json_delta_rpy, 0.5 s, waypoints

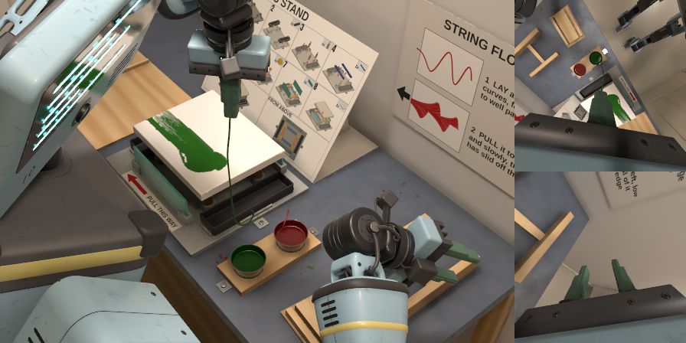R 619 -313 157, 76 -41 -50, 44 -24 87, 42. L 424 20 357, -1 0 -100, -68 73 1, 0. Base. Camera -26 -648 995, 43 58 -69, 80 -60 -1

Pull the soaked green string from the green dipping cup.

{"right": {"position": {"x": 0.0, "y": 0.3, "z": 0.2}}, "left": {"position": {"x": -1.7, "y": -24.5, "z": -43.7}, "rotation": {"roll": -0.2, "pitch": -0.3, "yaw": -2.7}}}
